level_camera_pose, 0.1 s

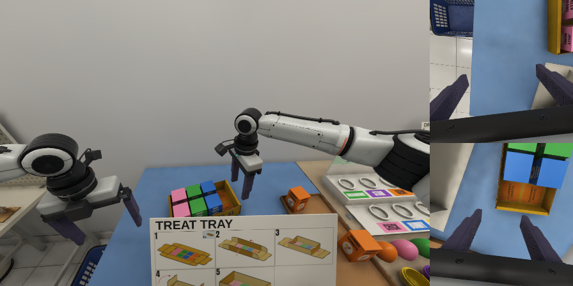R 90 417 352, 0 100 0, -33 0 94, 73. L -286 413 203, 0 100 0, 94 0 34, 128. Base. Camera 1375, 0 54 84, 100 0 0
R522604338500600500467500594073 L429603301500600500594500534128 B500500500

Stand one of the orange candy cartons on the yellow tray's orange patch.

R538606340500600500468500595073
